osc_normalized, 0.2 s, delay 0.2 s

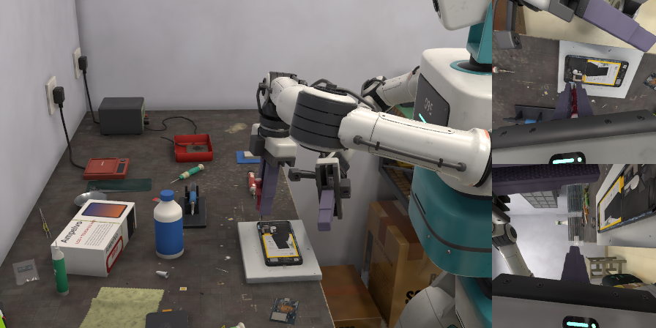R 313 -11 86, 16 99 -5, -16 -3 -99, 0. L 433 -98 73, 10 5 -99, -39 92 0, 11. Base. Camera 432 973 646, 3 -91 -41, -100 -4 1

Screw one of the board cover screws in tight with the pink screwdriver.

[0.000, 0.000, 0.000, 0.000, 0.000, 0.000, 0.99, 0.001, 0.013, -0.006, -0.001, -0.002, -0.699, 1.00, 0.000, 0.000, 0.000]
